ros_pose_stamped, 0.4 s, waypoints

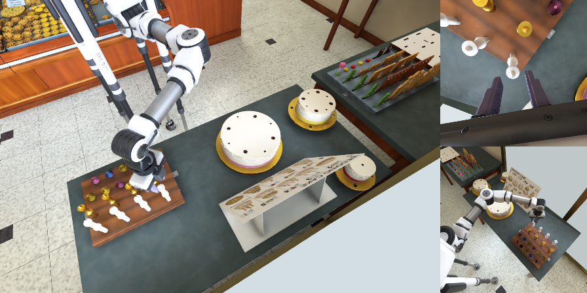R 757 -296 186, 0 1 -100, -51 86 2, 36. Base. Camera 1110 -323 825, -42 35 -84, 68 73 -3
pose: {position: {x: 0.7565, y: -0.2956, z: 0.1855}, orientation: {x: 0.263, y: -0.965, z: -0.008, w: 0.000}}
gripper: {position: 0.0364}
base: {forward: 0.0000, left: 0.0000, turn_left: 0.000}

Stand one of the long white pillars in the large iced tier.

pose: {position: {x: 0.7583, y: -0.2963, z: 0.1127}, orientation: {x: 0.263, y: -0.965, z: -0.008, w: 0.001}}
base: {forward: -0.0001, left: 0.0000, turn_left: 0.000}
